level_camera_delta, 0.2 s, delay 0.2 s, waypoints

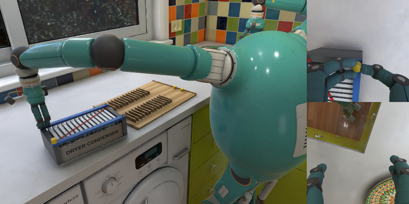R 517 324 1287, -1 100 0, -90 -1 43, 126, tips 0 -75 146, 12 74 147, -12 74 147. L -397 429 705, 2 100 -7, -63 7 77, 4, tips 0 13 129, 12 -10 130, -12 -8 130. Base. Camera 525, -1 45 89, 100 3 0

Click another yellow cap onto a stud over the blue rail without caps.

R499500500500500500500 L500508500500500500496t500487493i500515490m500508496 B500500500
